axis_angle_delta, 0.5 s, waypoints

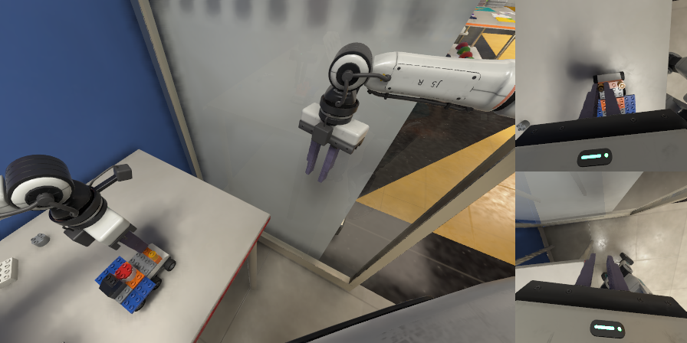R 449 -260 178, 0 1 -100, -87 -50 0, 28. L 415 206 90, 6 -7 -100, -70 -71 1, 14. Base. Head -15 47. Camera 147 -21 562, 66 -18 -73, -26 -97 0

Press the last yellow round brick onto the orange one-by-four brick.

right position: 0.0 0.0 0.0
left position: 0.0 0.1 -0.2; gripper: 2.7
base: 0.0 0.0 0.0
head: 0.1 0.0
